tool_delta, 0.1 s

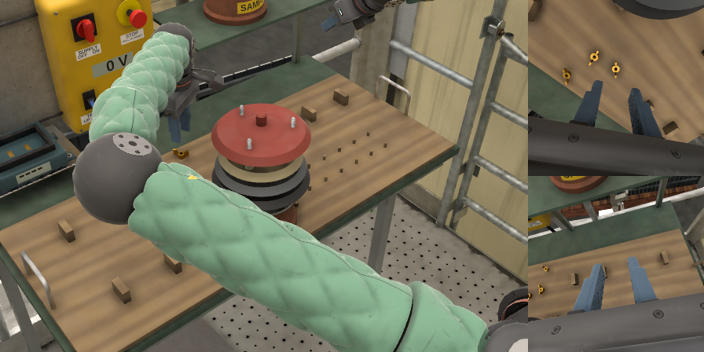R 165 703 1323, -43 71 56, 79 0 61, 31. L -168 851 1112, 0 100 0, -36 0 -93, 34. Base. Camera 1043, 1 66 75, 100 -1 0

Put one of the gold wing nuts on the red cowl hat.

R500500500 L485503551501500488500 B500500500
